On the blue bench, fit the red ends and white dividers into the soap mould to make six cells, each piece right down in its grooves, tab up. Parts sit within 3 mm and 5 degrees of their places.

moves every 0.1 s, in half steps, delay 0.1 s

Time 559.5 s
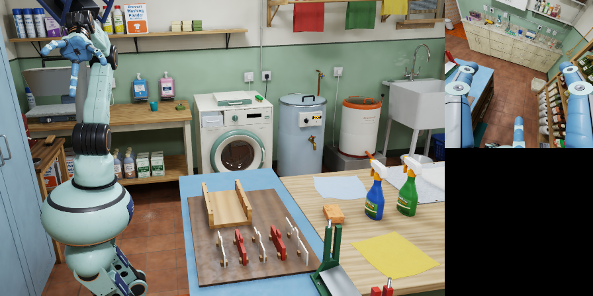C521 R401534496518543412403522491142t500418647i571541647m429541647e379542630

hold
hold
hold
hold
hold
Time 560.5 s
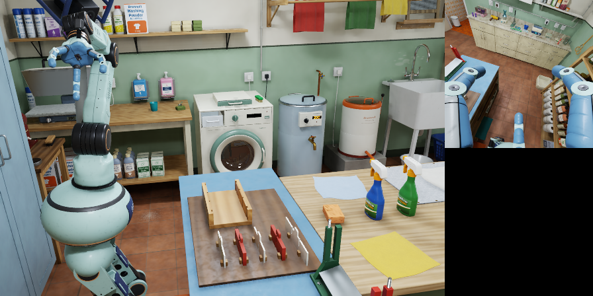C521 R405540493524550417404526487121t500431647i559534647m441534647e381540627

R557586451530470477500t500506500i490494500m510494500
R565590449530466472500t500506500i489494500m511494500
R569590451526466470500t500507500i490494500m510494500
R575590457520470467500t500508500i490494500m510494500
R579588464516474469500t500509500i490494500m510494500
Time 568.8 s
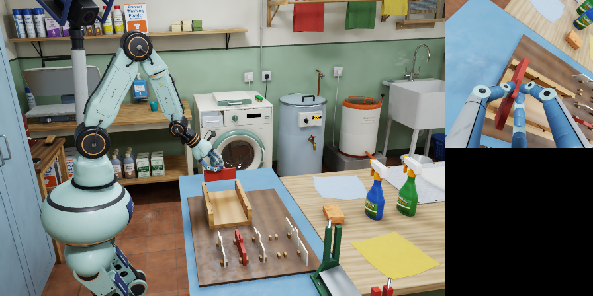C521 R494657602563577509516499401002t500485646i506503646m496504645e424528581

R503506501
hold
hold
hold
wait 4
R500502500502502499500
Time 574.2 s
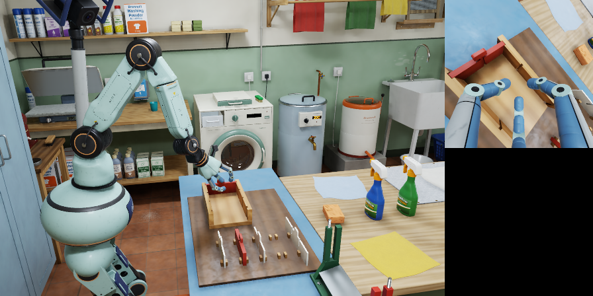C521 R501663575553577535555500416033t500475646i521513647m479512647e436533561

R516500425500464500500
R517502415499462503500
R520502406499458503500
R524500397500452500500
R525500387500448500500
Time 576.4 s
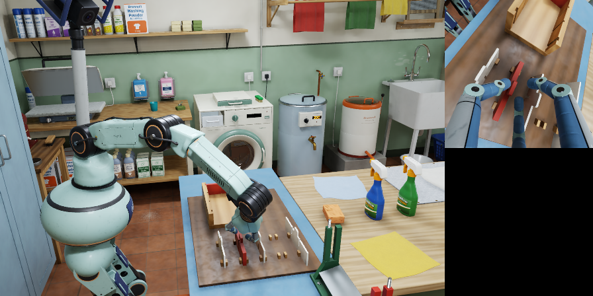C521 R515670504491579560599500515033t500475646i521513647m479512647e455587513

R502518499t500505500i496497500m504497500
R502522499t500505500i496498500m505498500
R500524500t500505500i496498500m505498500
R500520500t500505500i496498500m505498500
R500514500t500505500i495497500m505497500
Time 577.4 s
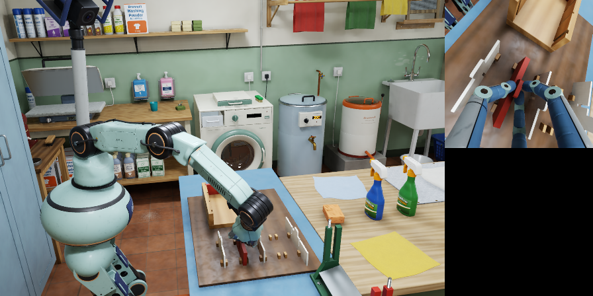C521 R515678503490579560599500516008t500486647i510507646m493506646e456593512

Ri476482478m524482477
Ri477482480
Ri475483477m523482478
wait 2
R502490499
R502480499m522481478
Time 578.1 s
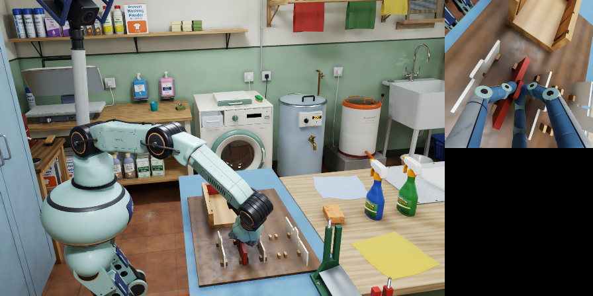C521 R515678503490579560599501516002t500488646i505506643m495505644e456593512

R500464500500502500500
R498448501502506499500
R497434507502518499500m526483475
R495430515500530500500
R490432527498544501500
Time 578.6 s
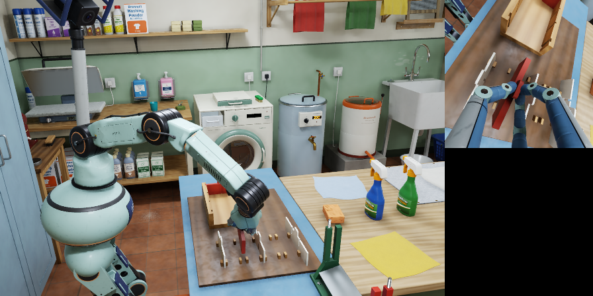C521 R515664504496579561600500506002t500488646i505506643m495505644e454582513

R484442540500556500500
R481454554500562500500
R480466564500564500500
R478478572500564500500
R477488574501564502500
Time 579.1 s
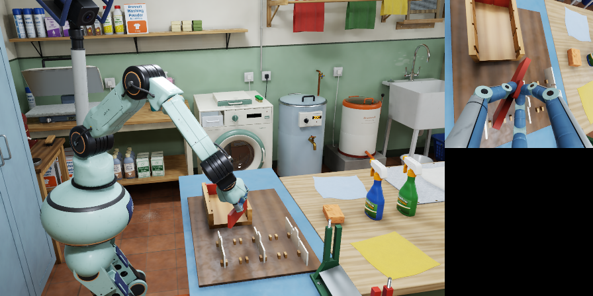C521 R512651518530579553588499452002t500488646i505506643m495505644e441550524

R477496574499562503500
R477502574499562503500
R480504571500558500500
R482506562500552500500
R484512554500548500500
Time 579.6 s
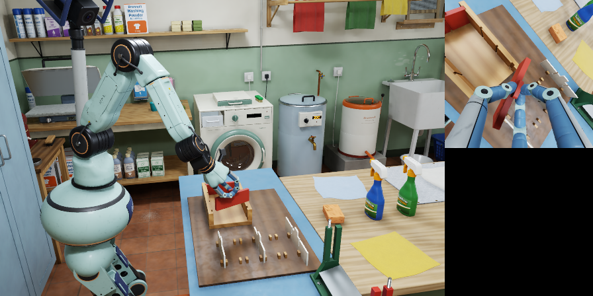C521 R507651537554579529547500412002t500488646i505506643m495505644e430532543

R487516545500542500500
R491516531498532501500
R494518520500522500500
R497518511500514500500
R500516504
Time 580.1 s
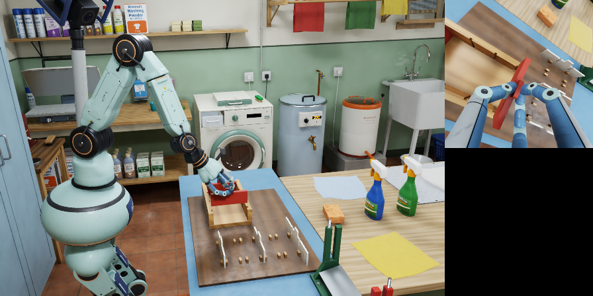C521 R504656546560579511517500402002t500488646i505506643m495505644e428529553

R501510502500502500500
R500506500
R500504500
hold
hold
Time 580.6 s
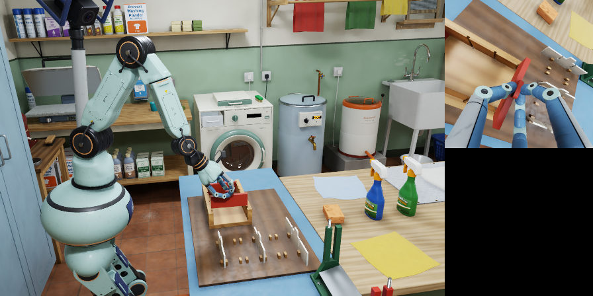C521 R504658547560579509516500401002t500488646i505506643m495505644e431530553

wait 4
R500502500
R500502500500498500500
R500504500499498498500
R500506500501498497500
R498508501
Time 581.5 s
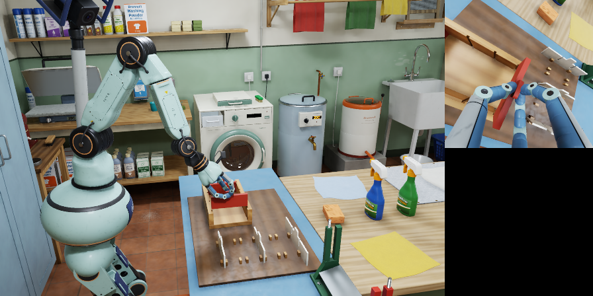C521 R504659547561579510517499401002t500488646i505506643m495505644e431531553

R498510501
R500510500
R500508500
R500508500
R500506500
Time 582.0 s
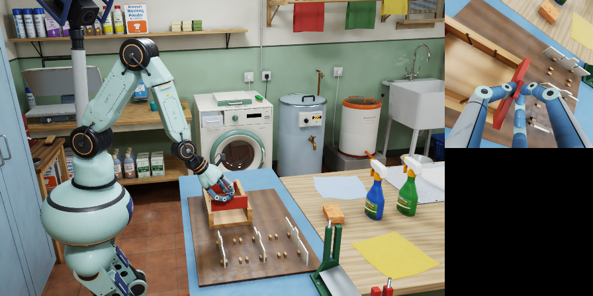C521 R504661547561579510517500401002t500488646i505506643m495505644e433532552

R500504500
hold
R500502500
hold
hold
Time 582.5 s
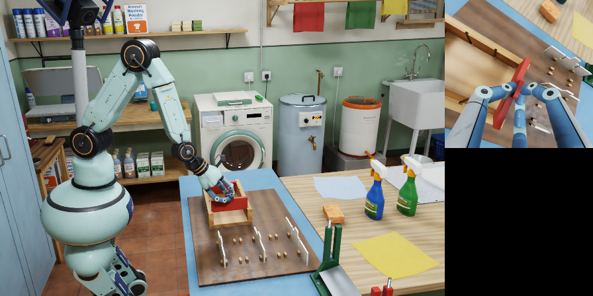C521 R504663547561579510517500401002t500488646i505506643m495505644e434533552

hold
R500502500
R500506500
R500514500
R500520500
R500524500
R500528500
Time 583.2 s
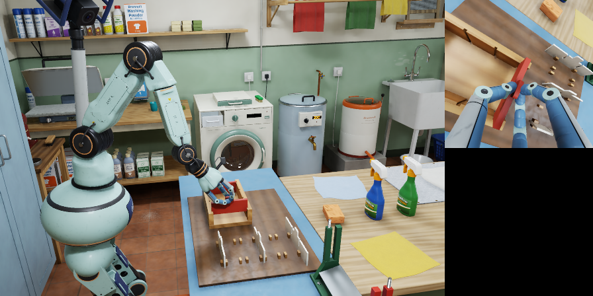C521 R504665547561579510517500401002t500488646i505506643m495505644e437535551

R498528501
R498524501
R499520498
R500516500
R500510500
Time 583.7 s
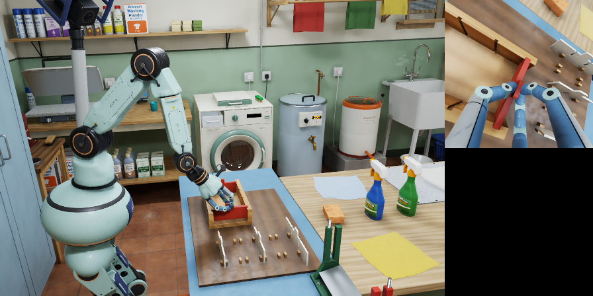C521 R504672547561579510517500401002t500488646i505506643m495506644e442540550

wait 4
Rt500514492i486490490m514490489
R500498500t500501500i499500500m501500500
R500496500t500498500i502501500m498501500
R500494500t500496500i503502500m497502500
R500490500500502500500t500490499i509504500m490505500
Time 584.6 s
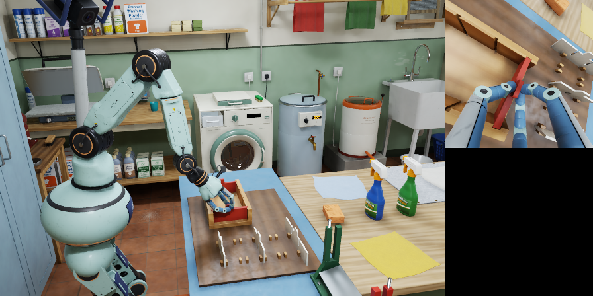C521 R504673547561579510517500401006t500486647i507507644m494507645e443541550

R503484498500504500500t500488499i511505501m488505501
R514474492499514498500t500493500i511504502m489504502
R527464483499526498500t500498501i507502502m493502502
R539466479498534501500m496501501
R547472474498540501500i502501501
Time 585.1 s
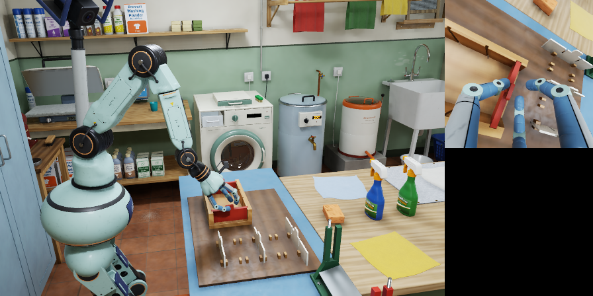C521 R507667545562578503506500400031t500474646i519512646m481512646e439537552

R549482473499542498500
R546492475499538498500
R541496475499532498500i501500500
R538498477497530499500
R536500478497528499500
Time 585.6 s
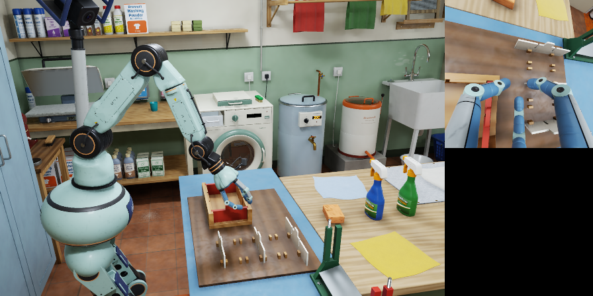C521 R519663537560578482471500404034t500475647i521513646m479512647e441538557

R534502482499526498500
R534500479499528498500
R534500479499528498500
R537500480500528500500
R540500478498532501500
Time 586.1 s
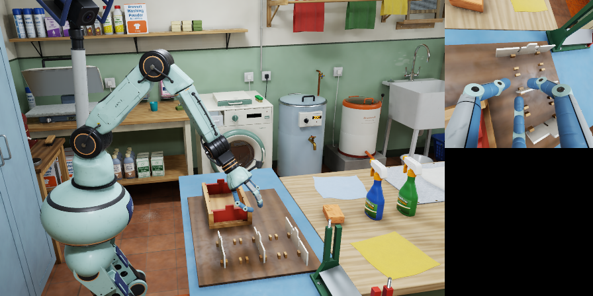C521 R529663531554577467447500415034t500475647i522513646m479512647e446543559

R549500473497538499500
R556502469499542498500
R563504464499548498500
R568504461497552499500
R569508463497552499500
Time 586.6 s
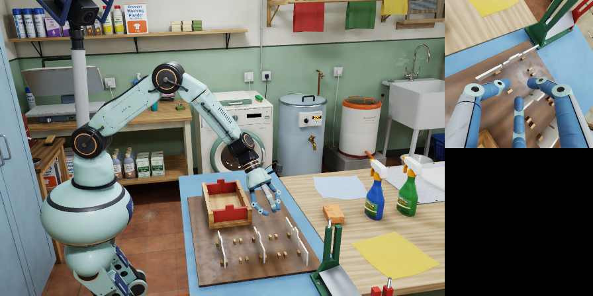C521 R543663523538577449420500440034t500475647i522513646m479512647e456555560

R565514465499550498500
R552522471498542497500
R540526478496534498500
R527522486497522499500
R514518492499512498500
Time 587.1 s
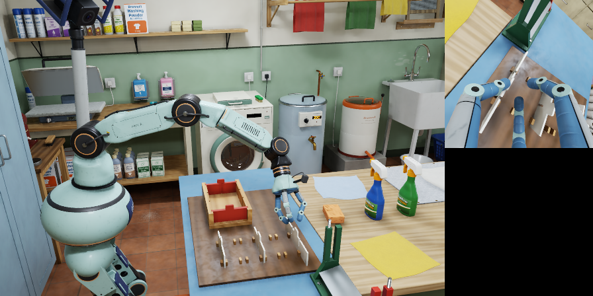C521 R558667514513577437402499479034t500475647i522513646m479512647e470585558

R507510496
R502506499
hold
hold
hold
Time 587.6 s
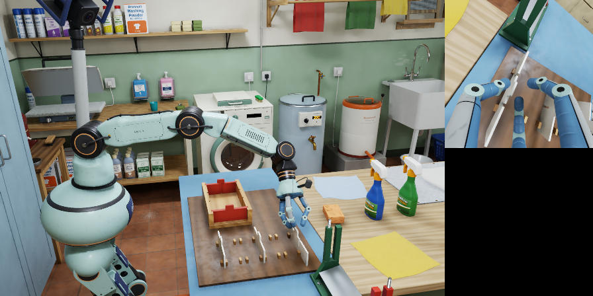C521 R559670513510576436401500484034t500475647i522513646m479512647e471593558

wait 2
R500504500t500505500i496498500m504497500
R500510500
R500516500t500505500i496498500m504497500
R500522500t500505500i496498500m505498500
R500524500t500505500i496498500m504498500
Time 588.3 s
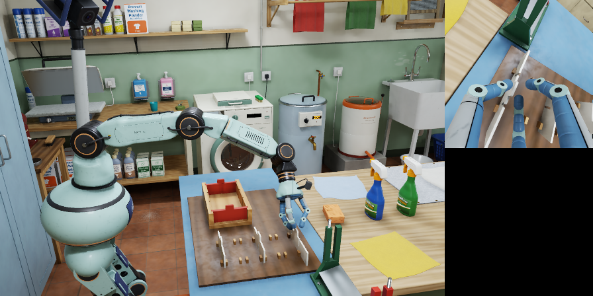C521 R559672513510576436401500484025t500480647i518511646m482510647e472595558

R500520500t500505500i496497500m505498500
R501512502t500505500i496497500m505497500
R500508500t500505500i496497500m505497500
R500504500t500505500i496498500m505497500
Rt500501500i498499500m505497500
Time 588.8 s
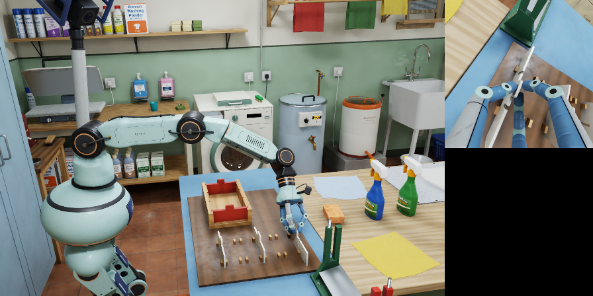C521 R559677513510576436401500484011t500487647i513507647m489507647e472598558

Rt500510494i488493492m512492492
Rt500520487i476485482m523485481
Rt500528480i471481473m529481471
Ri475483477m526482474
Rt500527482i476483478m526481475
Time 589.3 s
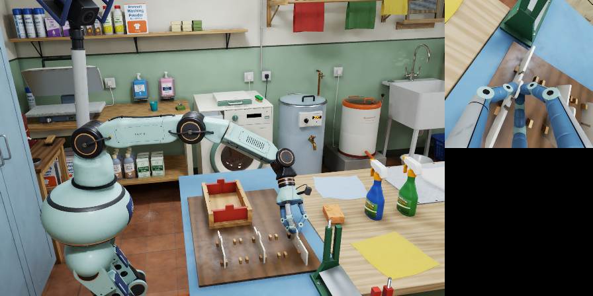C521 R559677513510576436401500484000t500490645i506505644m495505645e472598558

Rt500526482i474483476
Rt500526483
hold
R500498500
R500492500
R500482500t500526482m525480475
R498464501
R497444502
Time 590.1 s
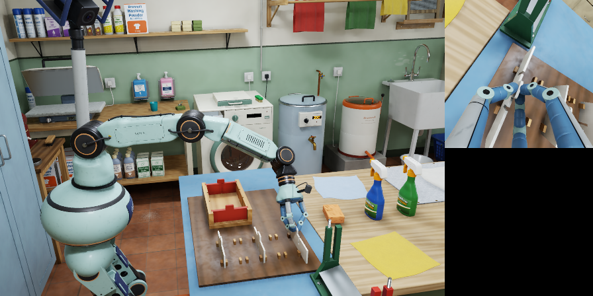C521 R559674513510576436401500484000t500490645i505505643m495505645e472597558

R490428511
R480420521
R463424539m524479476
R445436556
R432456574
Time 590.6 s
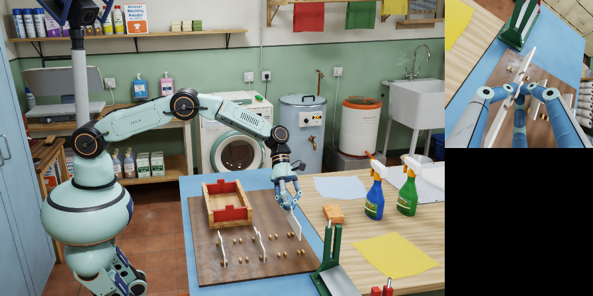C521 R553655519511576436401501484000t500490645i505505643m495505645e467577561

R423476582
R420490584
R417496587
R416500588499502503500
R416500588
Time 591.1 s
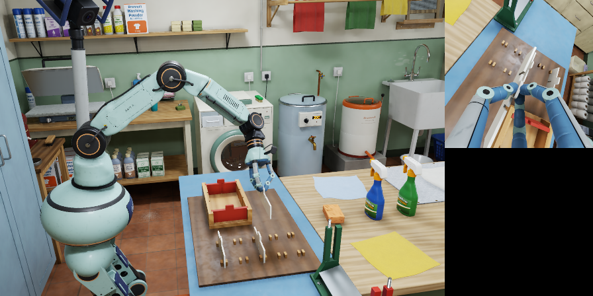C521 R532650542511576436401501483000t500490645i505505643m495504645e455554572

R417500587
R419500586
R419502586t501526482m523478476
R421504583
R433508571500502500500
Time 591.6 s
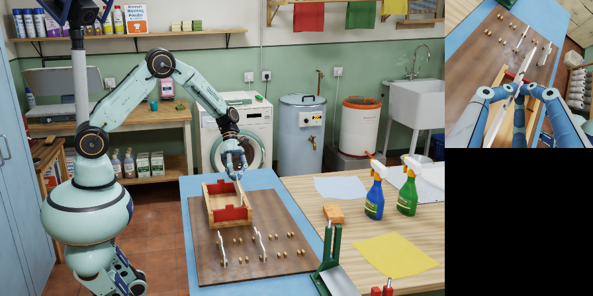C521 R509650566511576436401500484000t500490646i505505643m495504645e444544584

R449510554
R470512535t501527482
R485512518t501527482m523478476
R494512506t501527482
R498508501t501527481
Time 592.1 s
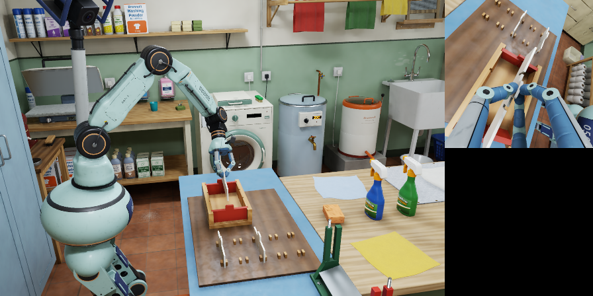C521 R499653576510576436401500484000t500490646i505505643m495504645e440542590

R500504500t501527481m522477476
R500502500t501527481
Rt501527482
Rt502527482
Rt502527482
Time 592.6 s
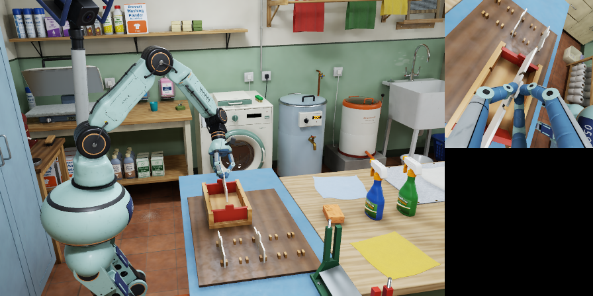C521 R499654576510576436401500484000t500490646i505505643m495504645e440543590

Rt502527481m522477477
Rt502527481
Rt502527481
Rt502527481i475483477
Rt502527481
Rt502527481
R501500502501498502500t502527481
R501502502501496502500t502527481m522477477
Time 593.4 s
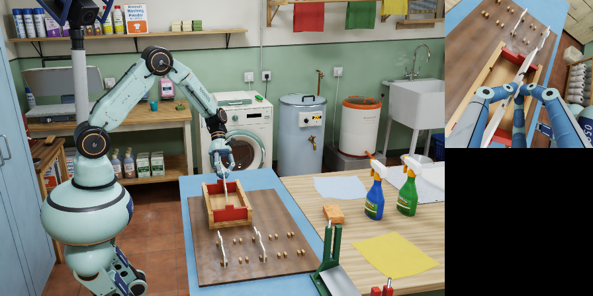C521 R499654576510576436401500484000t500490646i504505643m494504645e440543590

R501502502501494502500t502527481m521477477
R499504503502492503500t502527481
R499506503502492503500t502527481
R501508502501494502500t502528481
R503510501t502528481m521477478
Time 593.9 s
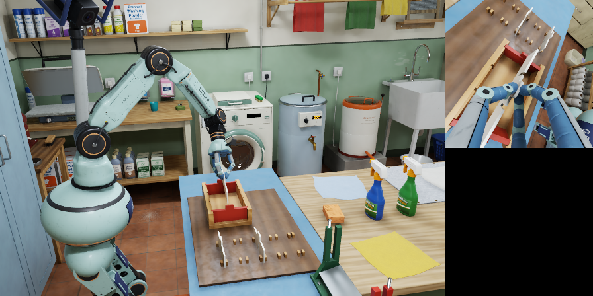C521 R499655577512577438402498478000t500490646i504505643m494503645e440542590

R500514500t502528481
R500518500t502528481
R500518500t502528480
R500516500t502528480
R500514500t502528480
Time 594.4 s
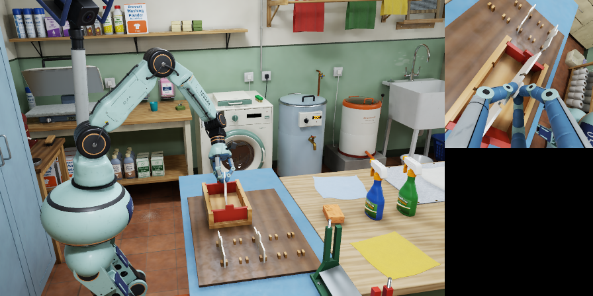C521 R499660577512577438403498478000t500490646i503506643m493503645e442544591

R500510500t502528481
R500508500t502528480m523479478
R499506498t502528480m523479477
R499504498t502528480
Rt502528480m524480477
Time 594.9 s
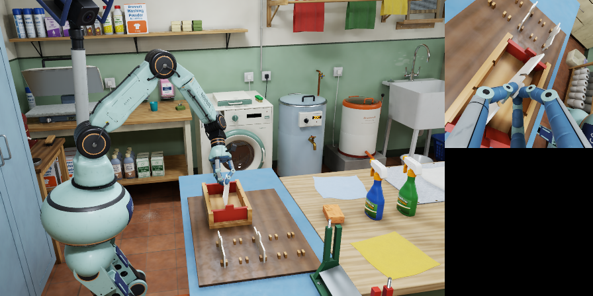C521 R499662577513577438403498477000t500490646i500506642m492502645e443546592

R501502497t502528480
Rt502528480i480483479
Rt502528480
Rt502528480
Rt502528480
Rt502528480m525480476
R500498496t502528480
R500494496t502528480
R500486496t502528480
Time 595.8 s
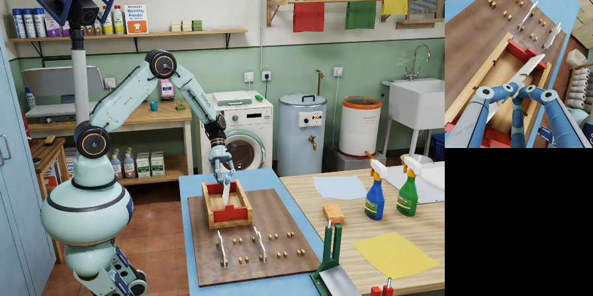C521 R499662577513577438403498477000t500490646i500506642m491502645e443546592

R500480500t502528480m526481476
R500478500501498502500t502528480
R500478500501494506500t502528480i482483481m527482476
R501482497502490511500t502528480
R501488497503486512500t502528480
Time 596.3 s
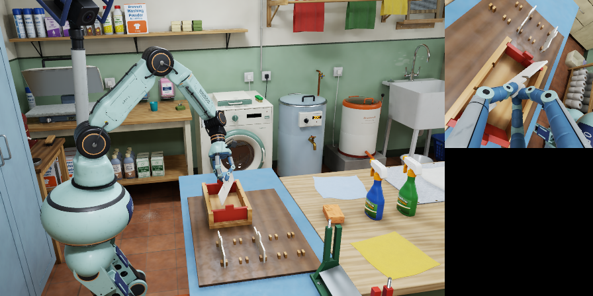C521 R499657577512578439403496475001t500490646i498506641m491501646e440543590

R501490497502484515500t502528480m527483476
R501492497503482517500t502528480
R501494497502484515500t502528480m528483476
R501496497501486513500t502528480
R502498499501490509500t502528480
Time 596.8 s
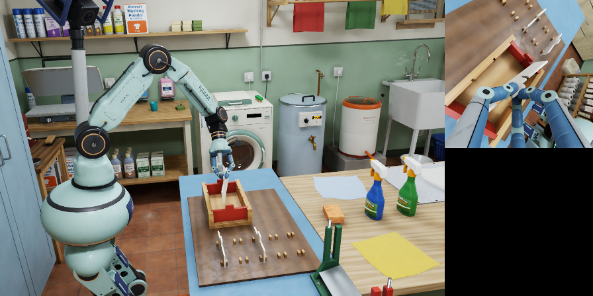C521 R499654576510581442409484461001t500490646i498506641m491501646e439541588

R502498499501494506500t502528480m528484476
R500498500t502528480
Rt502528480
Rt502528480
Rt502528480
Rt502528480m529485476
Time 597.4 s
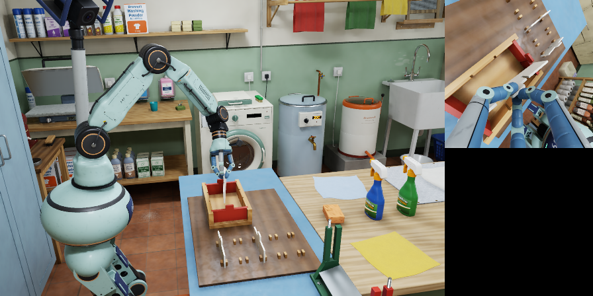C521 R499654576509582443413479456001t500490646i498506641m491501646e439540587

Rt502528480
Rt502528480
Rt502528480i482482481
Rt502528480
R500500500498496501500t501528480
R500500500498494501500t501528480m529486476
R500502500499490503500t501528480
R500502500499484503500t501528480
R500502500498482504500t501528480m530486476
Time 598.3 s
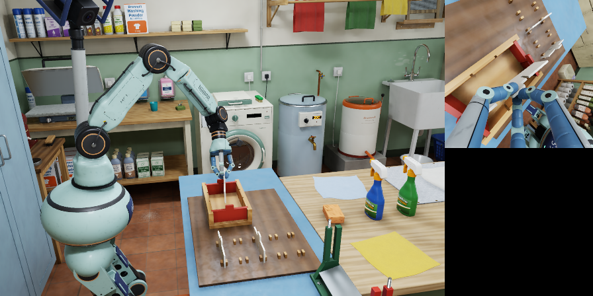C521 R499654576511581443415478452001t500490646i498506641m491502646e439540587

R498500501498484504500t501528480
R499500503498488501500t501528480
R500500500498492501500t501528480
Rt501528480m530487476
Rt501528480
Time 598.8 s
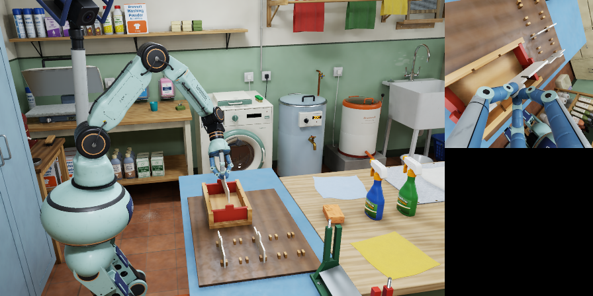C521 R500655576517581443423475442001t500490646i498506641m491502646e437539588

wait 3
R500502500
hold
R501502502502500499500
R501502502t501528480m531488476
R500504500
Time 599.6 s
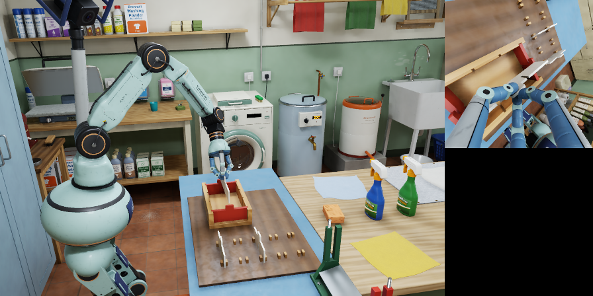C521 R500655576517581443423475442001t500490646i498507641m491502646e438539588

R500508500502500499500
R500512500
R500514500
R500514500
R500514500
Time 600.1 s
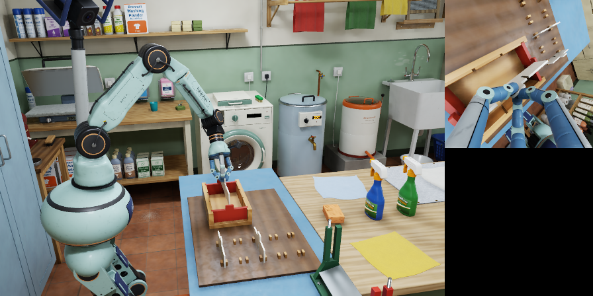C521 R500658576517581444422476442001t500491645i498507641m491502646e439540588

R500514500t501527481m532489476
R500514500
R500510500
R500506500
R500504500
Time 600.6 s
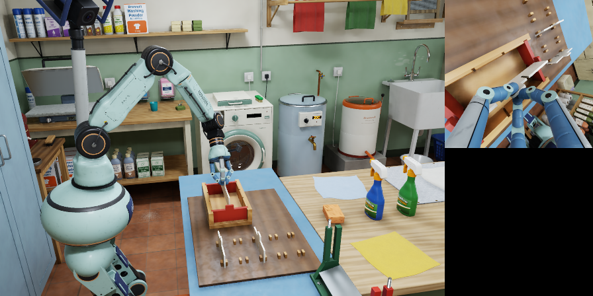C521 R500661576517581444422476442001t500491645i498507641m491502646e441542589

hold
hold
R500500500
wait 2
R500504500
R500510500m532490475
R500518500
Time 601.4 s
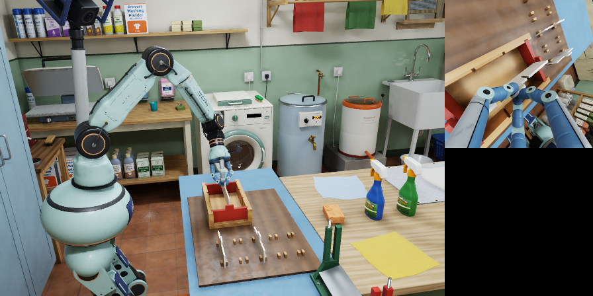C521 R500662576517581444422476442001t500491645i498507641m491502646e441543589

R500526500
R501532502m532484472
R499534503
R498528501
R500522500m532485472
